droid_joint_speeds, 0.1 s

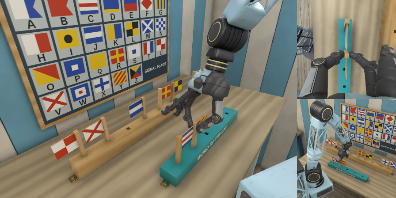R joints 20 8 33 142 29 34 -36, 409 165 129, -7 33 -94, 92 40 7, 10, tips 0 -18 175, 30 108 170, 0 16 177, -30 95 176. Torso joints 507. Base. Camera 8 474 476, 83 -31 -46, -37 -93 -4

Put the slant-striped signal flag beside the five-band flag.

[0.00, 0.00, 0.00, 0.00, 0.00, 0.00, 0.00, 0.91, 0.000, -0.022, 0.000, 0.000, 0.000, 0.000, 0.000, 0.022, 0.008, 0.000, 0.000, 0.000, 0.000, 0.000, 0.000, 0.00]
